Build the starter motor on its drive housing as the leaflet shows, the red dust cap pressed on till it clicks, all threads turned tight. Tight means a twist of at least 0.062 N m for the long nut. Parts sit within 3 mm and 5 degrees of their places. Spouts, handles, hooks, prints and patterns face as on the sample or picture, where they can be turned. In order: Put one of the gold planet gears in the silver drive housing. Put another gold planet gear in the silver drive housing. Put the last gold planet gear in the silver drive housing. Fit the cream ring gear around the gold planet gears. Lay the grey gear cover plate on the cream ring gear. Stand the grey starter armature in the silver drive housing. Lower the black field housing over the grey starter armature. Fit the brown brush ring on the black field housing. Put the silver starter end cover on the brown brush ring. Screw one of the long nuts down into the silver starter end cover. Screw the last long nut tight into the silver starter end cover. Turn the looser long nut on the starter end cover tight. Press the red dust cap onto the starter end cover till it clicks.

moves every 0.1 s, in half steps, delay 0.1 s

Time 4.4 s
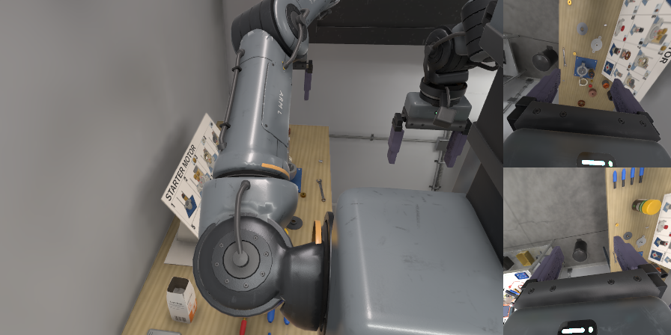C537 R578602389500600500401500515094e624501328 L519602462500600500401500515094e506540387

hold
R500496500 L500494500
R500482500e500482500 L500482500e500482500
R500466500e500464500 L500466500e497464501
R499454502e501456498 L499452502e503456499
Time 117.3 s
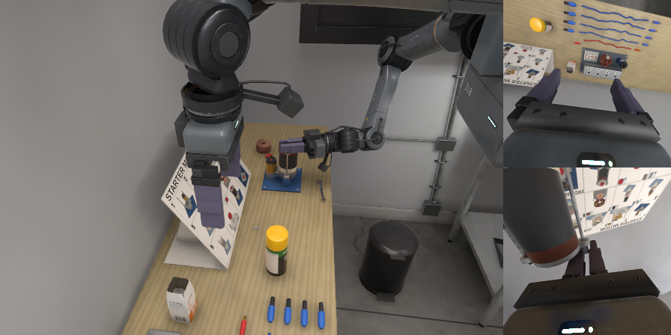C537 R517655484401500489511500401014e613602534 L488581342500600500483500401094e552506305

R526500494
R531502497
R525502503
R512502511
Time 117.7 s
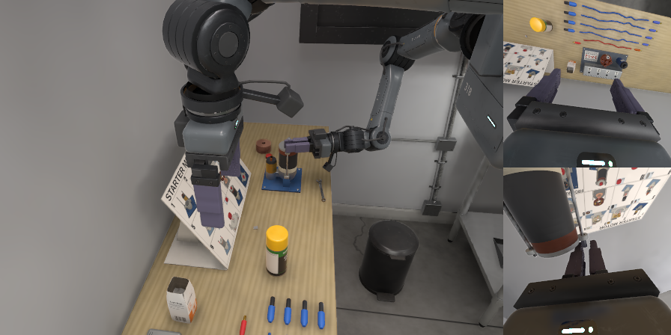C537 R522655484401499489511500401013e615602534 L488581342500600500483500401094e552506305

R497502515
R482500509
R472500502e482498498
R469498503
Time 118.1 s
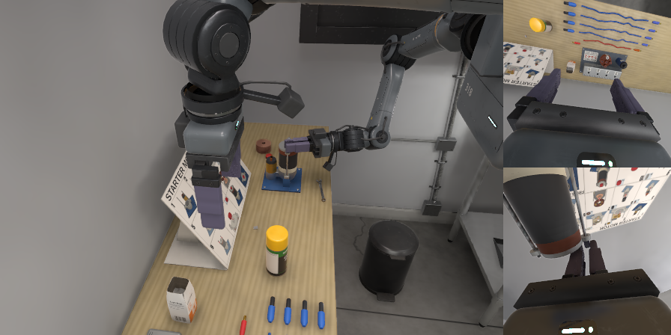C537 R521655485401500488512500401014e615601535 L488581342500600500483500401094e552506304

R475498497
R488498489
R502498487
R517498490
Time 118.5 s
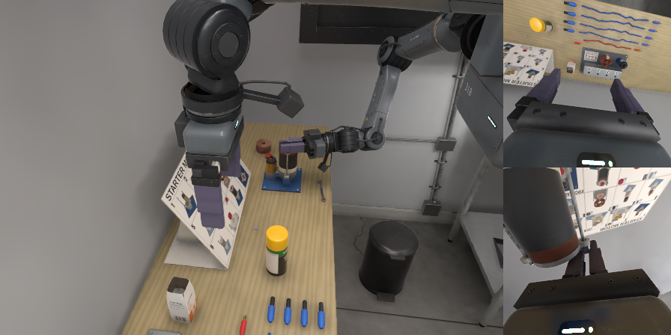C537 R518655484401500489511500401013e613602534 L488581342500600500483500401094e552506305

R526500494
R528500498
R526502498
R515504503
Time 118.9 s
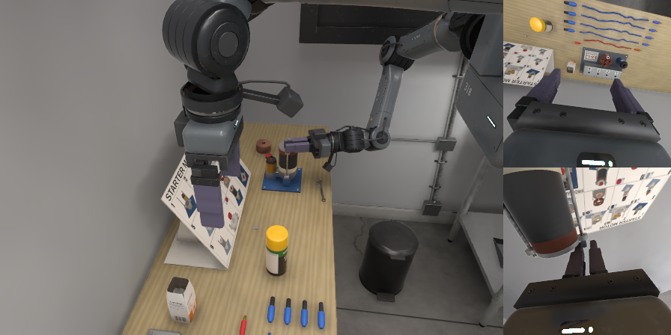C537 R522655484401499489511500401014e614602534 L488581342500600500483500401094e552506305

R507502505
hold
R499500502
hold
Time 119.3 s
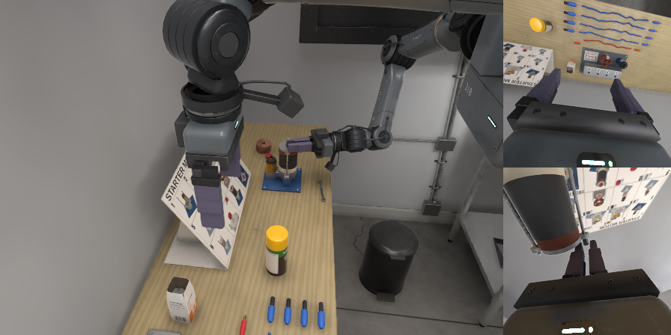C537 R523655485401500489511500401013e616601535 L488581342500600500483500401094e552506304

hold
R498500506
R496500509
R487498508
R475498505
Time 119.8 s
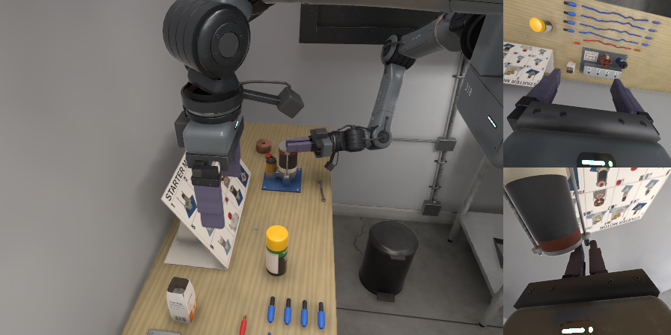C537 R522655485401500488512499401014e615601535 L488581342500600500483500401094e552506304

R469498503
R470498501
R480498494
R496498485e489504495
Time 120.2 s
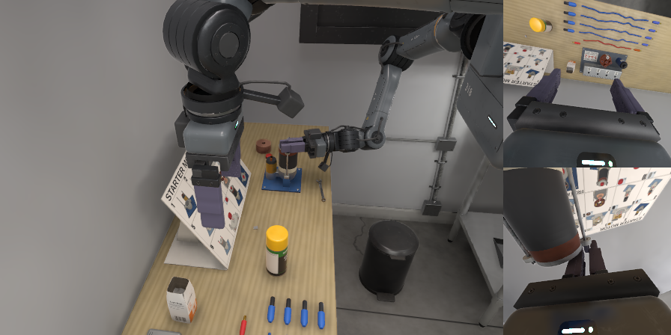C537 R518655484401500488512500401013e614601534 L488581342500600500483500401094e552506304

R510498490
R523500491
R528502498
R529502500
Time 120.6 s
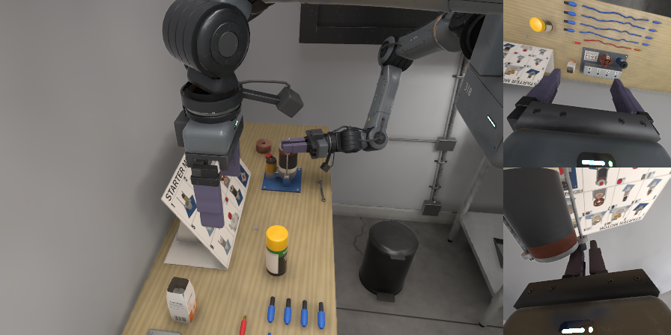C537 R520655484401499489511500401014e613602534 L488581342500600500483500401094e552506305

R520502506
R507502515
R488500514
R476500503
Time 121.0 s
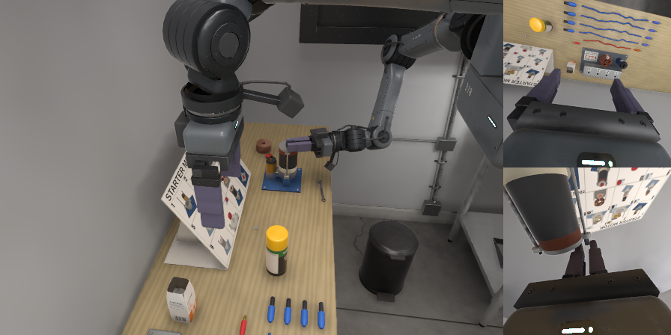C537 R523655485401500488512500401014e616601535 L488581342500600500483500401094e552506304

R469498503
R470498501
R481498492
R496498485
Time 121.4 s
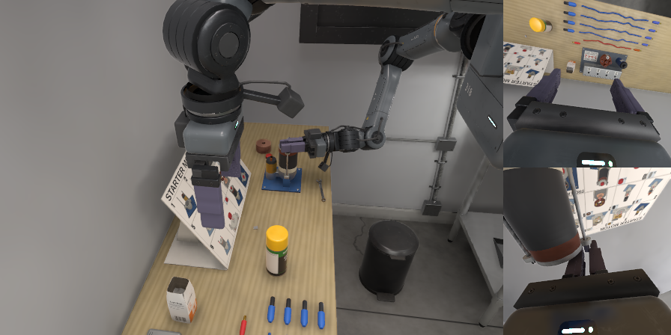C537 R518655485401500488512500401013e613601534 L488581342500600500483500401094e552506304

R508500488
R522500493e503496502
R529502496e507494505
R529502500
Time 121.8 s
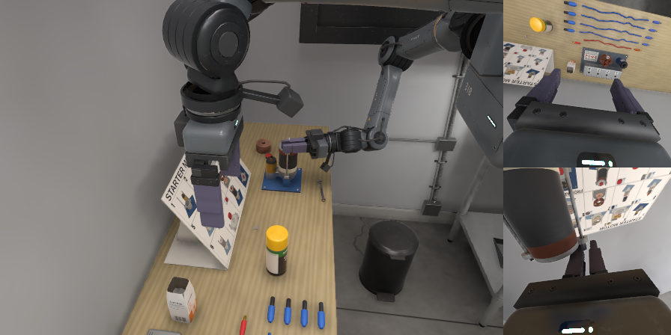C537 R520655484401499489511500401013e613602534 L488581342500600500483500401094e552506305

R520504506
R506502516
R488500514
R476498503
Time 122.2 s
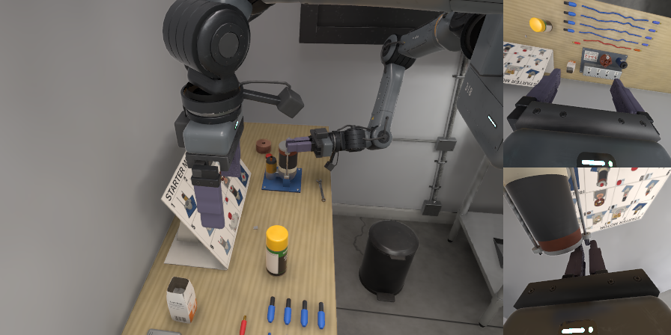C537 R523655485401500488512500401014e615600535 L488581342500600500483500401094e552506304

R467498502
R468498500
R483498493
R496498485
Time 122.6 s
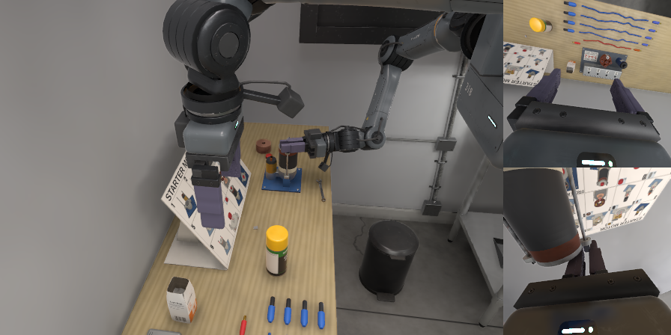C537 R518655484401500488512500401013e613601534 L488581342500600500483500401094e552506304

R508498488
R522500493
R528502498
R530502499
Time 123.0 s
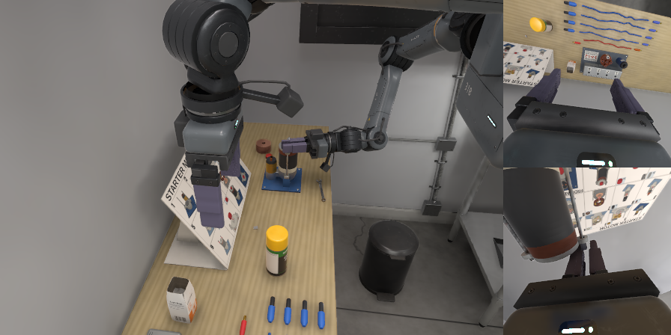C537 R520655484401499489511500401013e614602534 L488581342500600500483500401094e552506304

R520502506
R505502513e500488507
R488502514
R475500505
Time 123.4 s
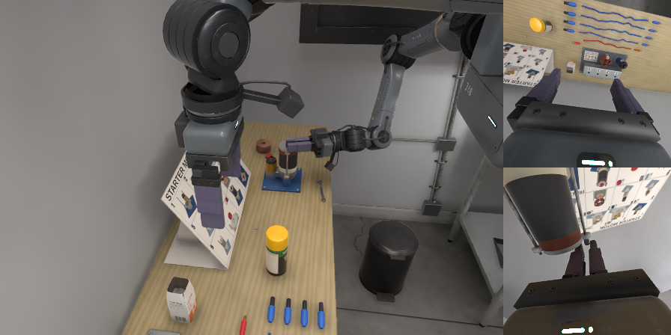C537 R523655485401500488512500401014e615600535 L488581342500600500483500401094e552506304

R469498503
R470496501
R480496494
R495498487
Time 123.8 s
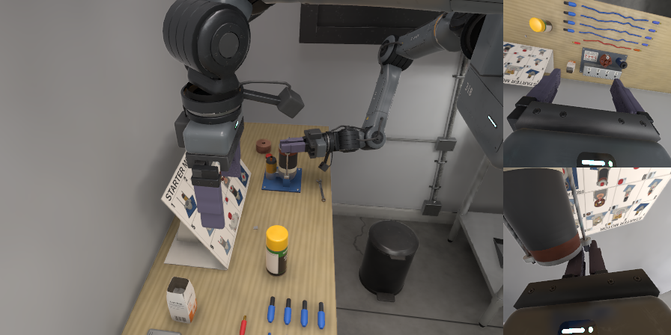C537 R517655484401500488512500401013e613601534 L488581342500600500483500401094e552506304

R508498488
R523500491
R529502496
R530502499
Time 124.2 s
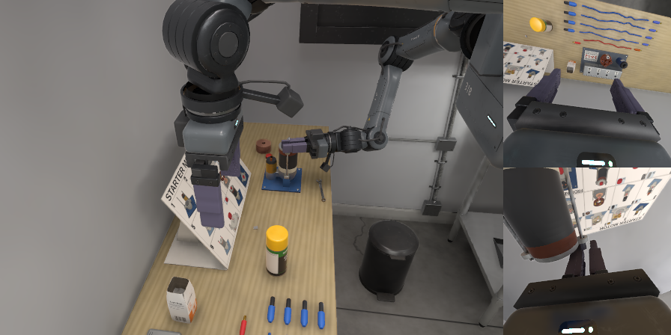C537 R520655484401499489511500401014e613602534 L488581342500600500483500401094e552506304

R521504502
R508502506
hold
hold
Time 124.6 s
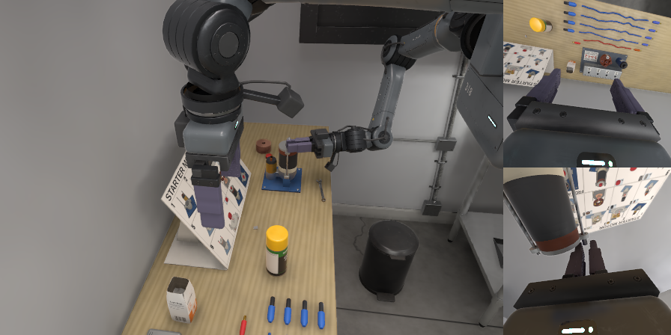C537 R523655485401500489511500401013e616601535 L488581342500600500483500401094e552506304

hold
R512500501
R524500504
R537502503501500498500
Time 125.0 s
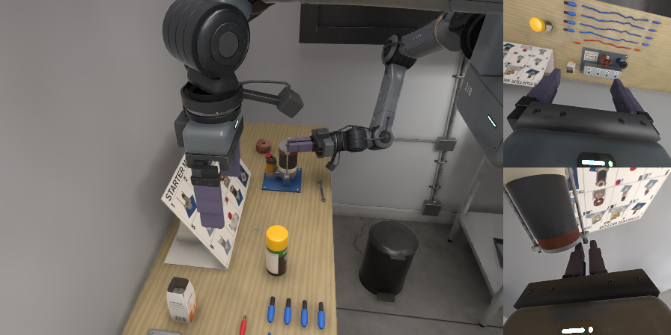C537 R525655485401500489511500401013e616601535 L488581342500600500483500401094e552506304

R540500501501500496508
R526500491502500487500
R503500478503500478500
R482500466503498471500
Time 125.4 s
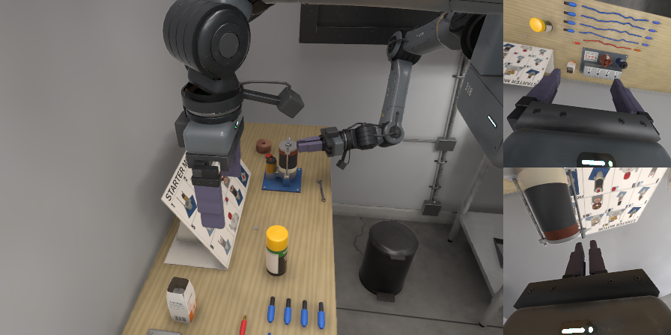C537 R531655483401510489511500401014e620597538 L488581342500600500483500401094e552506304

R471500461505498465500
R468500459506500463500
R469500457504500462500
R469502457504498462500
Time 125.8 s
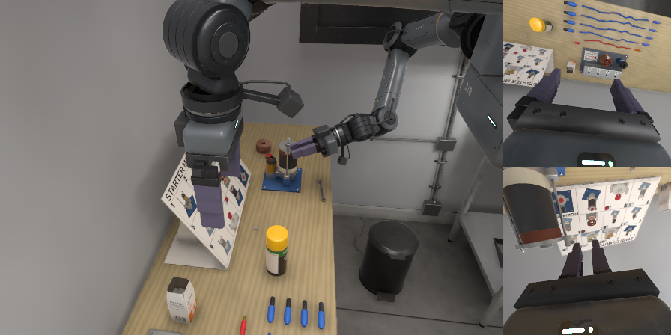C537 R525656475406533489511500401021e618592539 L488581342500600500483500401094e552506304

R467500460505498465500
R469500460505498465500
R473502462504498466500
R475502466505500467500e433476488
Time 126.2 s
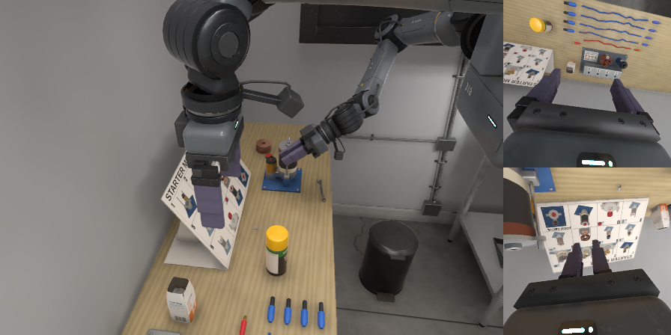C537 R518655466418557490512500401021e610588540 L488581342500600500483500401094e552506304

R477504467504500469500e415470478
R475502466504498469500e403470465
R474506463505498465500e392476448
R470506462505500460500e390484434
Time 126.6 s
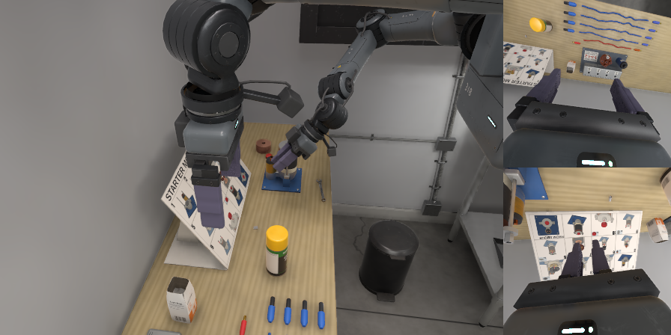C537 R511656457436576491513500401021e587581533 L488581342500600500483500401094e552506305

R471506461505500460500e398488426
R472506459505500460500
R473510458505500460500e413482414
R471512458507500461500e420480409
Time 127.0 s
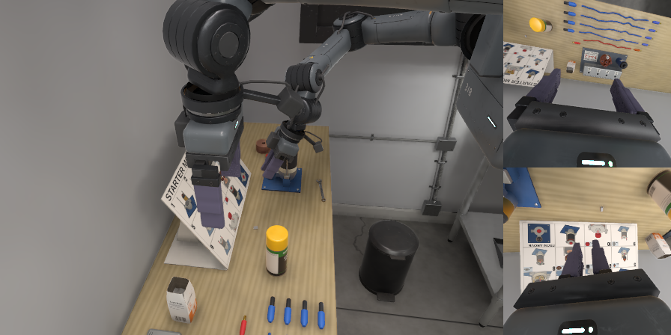C537 R505657450457590494513499401021e571579521 L488581342500600500483500401094e552506305

R472518459507500461500e430486404
R473530458506500463500e437486397
R472546459505500465500e444488387
R473562465505500467500
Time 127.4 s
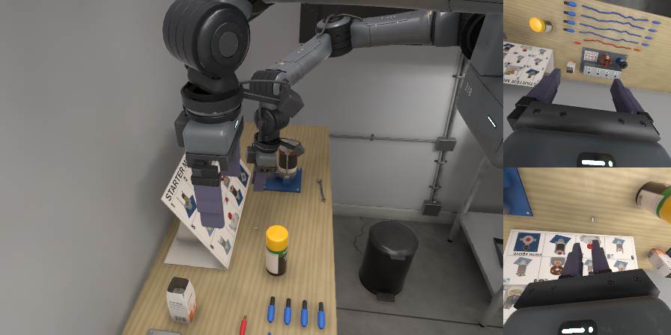C537 R498662441485599498513500401021e555576500 L488581342500600500483500401094e552506305

R480580476503500478500
R490594486501500488500
R497592498
R497578501
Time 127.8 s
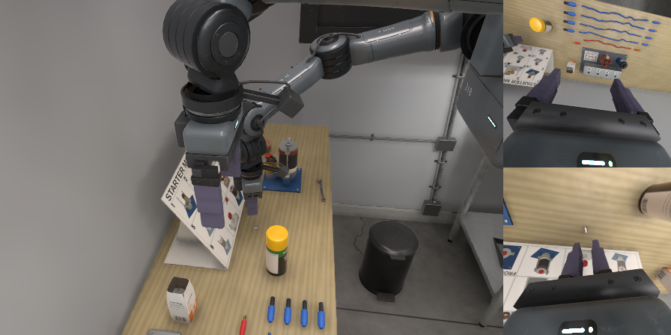C537 R495682436500600499513499401021e549584475 L488581342500600500483500401094e552506305

R498554503502500501500
R501530503
R499512502
hold
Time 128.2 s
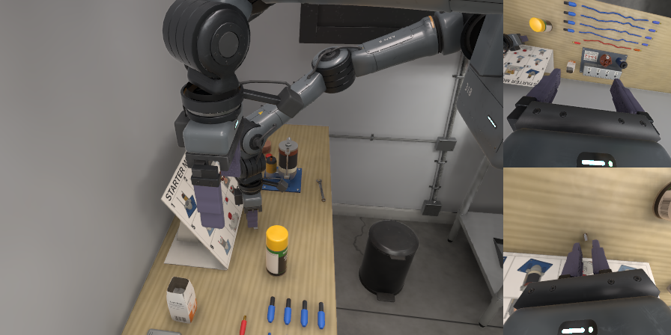C537 R494690436500600500513500401021e550588471 L488581342500600500483500401094e552506305

hold
R500508500
R500516500
R501524498
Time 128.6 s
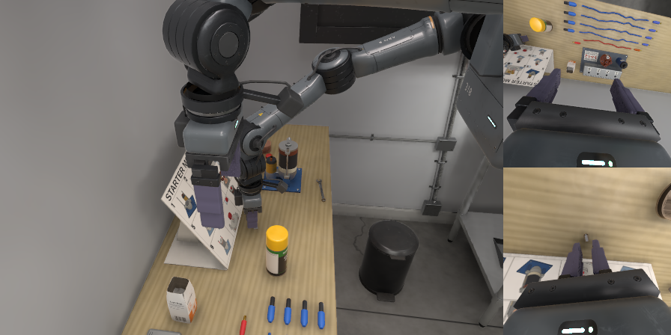C537 R495692436500600500513500401021e550589470 L488581342500600500483500401094e552506304

R501528498500502500500
R500522500
R500514500
hold
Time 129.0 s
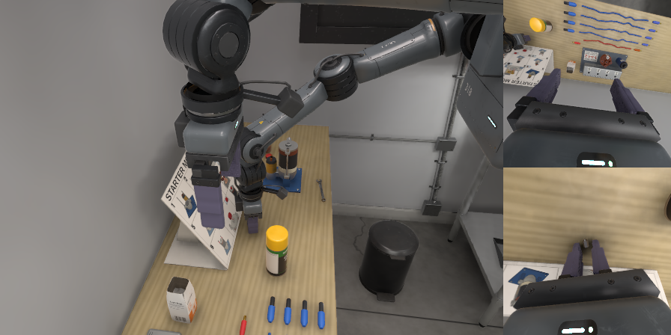C537 R495697436500600500512500401021e551592467 L488581342500600500483500401094e552506304

hold
R499500502500500500479
hold
hold
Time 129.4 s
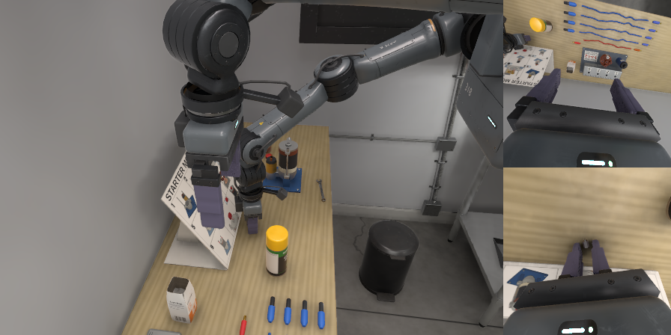C537 R494697436500600500512500401020e551592466 L488581342500600500483500401094e552506304

hold
hold
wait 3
R500490500
R500478500
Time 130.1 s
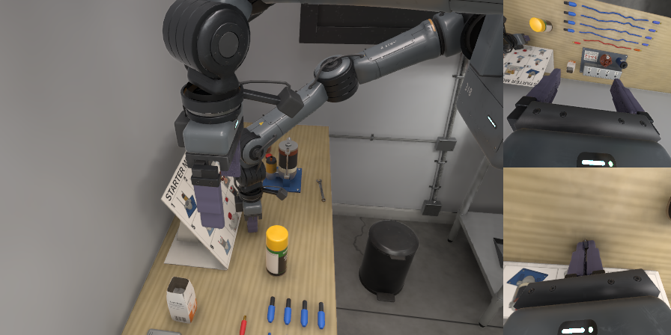C537 R495697436500600500512500401008e551592466 L488581342500600500483500401094e552506304

R499464504500498507500
R504458508497498515500
R512452528496498524500e522490624
R518448544494496530500e539496641
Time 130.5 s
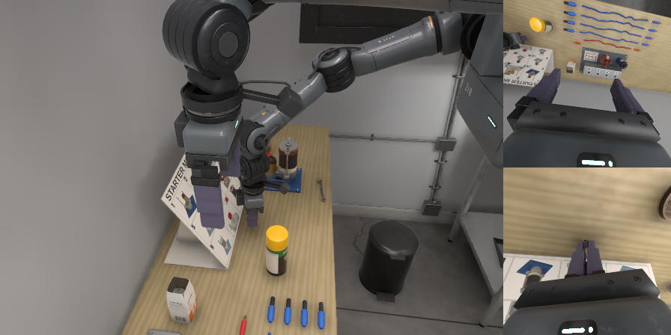C537 R495690437494600500513500401008e551589477 L488581342500600500483500401094e552506304

R524448557493496534500
R526448561493496534500
R529450564493496534500
R529450564493496534500
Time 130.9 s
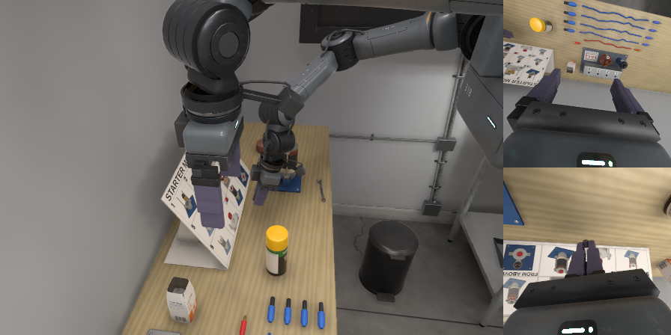C537 R500678449470595496516500401008e563587508 L488581342500600500483500401094e553506304

R531450565492496533500
R530452566491496535500e604472596
R530452566492494536500
R529450564492494536500
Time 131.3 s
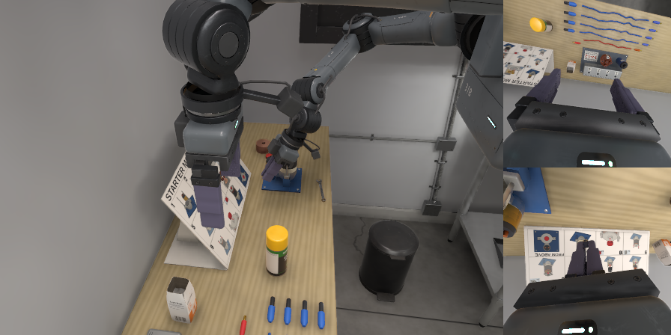C537 R506667463446584490518500402008e584582530 L488581342500600500483500401094e552506304

R529452564491496535500
R530452566491496535500
R529450568492496536500
R529450568491496538500
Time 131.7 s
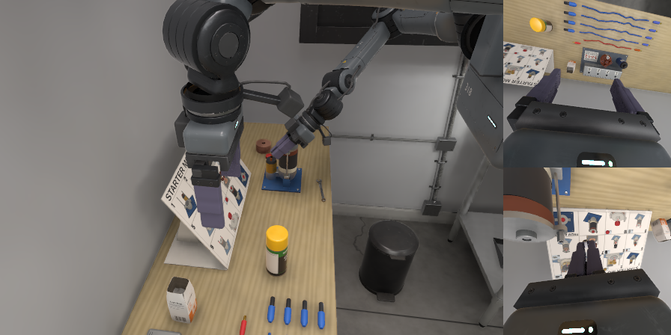C537 R513656478427566484521499402008e609576543 L488581342500600500483500401094e552506304

R528452565491496538500
R528458562491496535500
R524470557491494535500
R521486551490494536500
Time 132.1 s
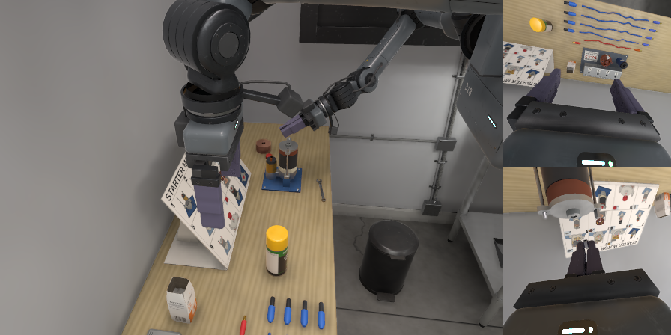C537 R520645492412543479523500403008e628571546 L488581342500600500483500401094e552506304

R519506542490496536500
R516522533491496535500
R511538520490496532500
R508546510491498528500e449572479
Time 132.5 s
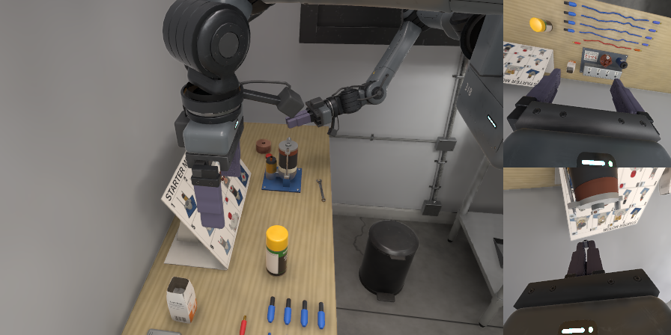C537 R524645502405517474527500404008e629575546 L488581342500600500483500401094e552506304

R505538503494498520500
R500524500497498512500
R500514500
hold
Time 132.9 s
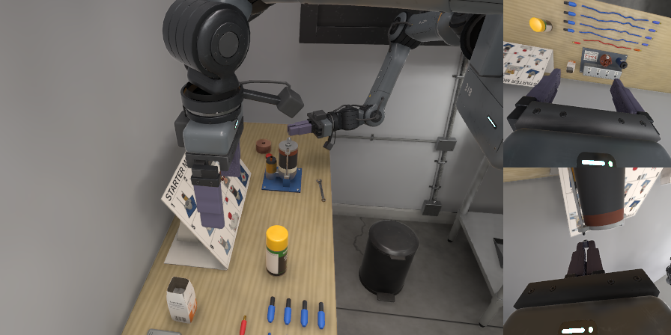C537 R526653504404501471529500404008e621587542 L488581342500600500483500401094e552506305

hold
R499502502502500501500
R499504502
R498508499
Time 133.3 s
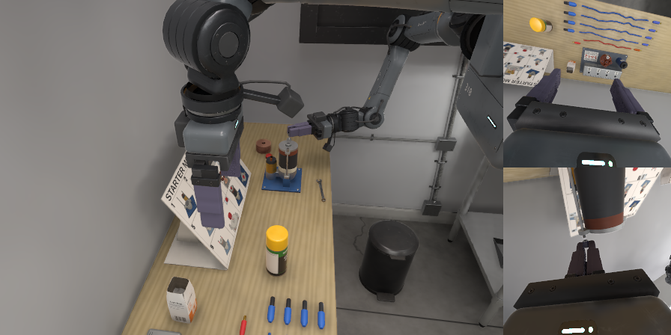C537 R526654504404500471529500404008e621588542 L488581342500600500483500401094e552506305

R500510500
R500512500
R500512500
R500514500
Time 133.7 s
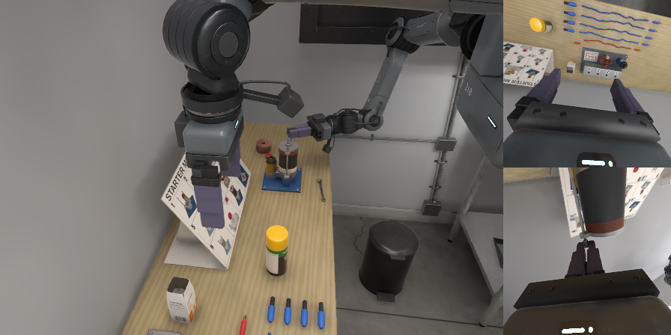C537 R526655504404499471529500404008e620590541 L488581342500600500483500401094e552506305

hold
hold
R500508500
R500502500
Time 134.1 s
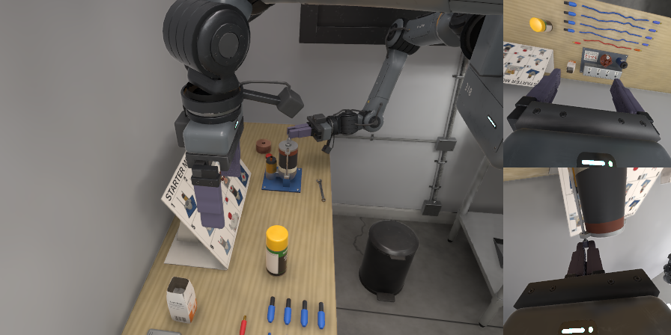C537 R526655504404498471529500404008e620590541 L488581342500600500483500401094e552506304

R500494500
R500490500
R500492500
R500496500
